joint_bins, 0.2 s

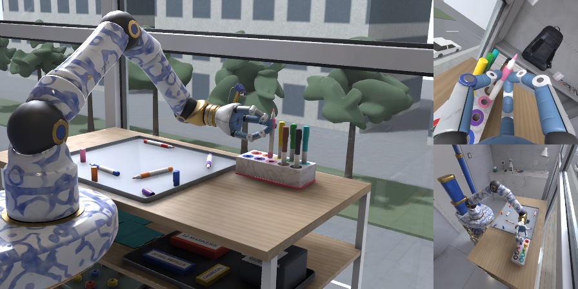R joints -24 53 -13 88 -82 79 -132, 641 -96 926, 30 -95 -6, -95 -30 2, 7, tips 0 -15 145, 9 7 142, -2 7 143. Torso joints 428. Base. Camera -383 -937 1222, 68 69 -25, 71 -70 2

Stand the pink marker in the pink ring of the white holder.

128 127 128 129 128 125 143 8 128 128 128 128 128 128 128 128 128 128 128 128 128
